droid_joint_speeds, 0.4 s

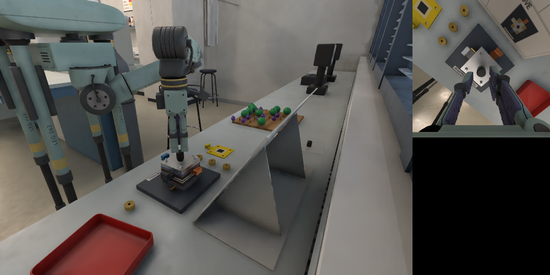R joints -64 106 71 121 66 97 -106, 606 -2 143, 0 1 -100, 70 -71 -1, 33. Torso joints 561. Base. Camera 953 -372 386, -52 75 -42, 82 57 -1

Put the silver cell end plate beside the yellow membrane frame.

[0.00, -0.02, 0.00, 0.01, 0.02, 0.01, -0.01, 0.72, -0.002, 0.000, 0.000, 0.000]
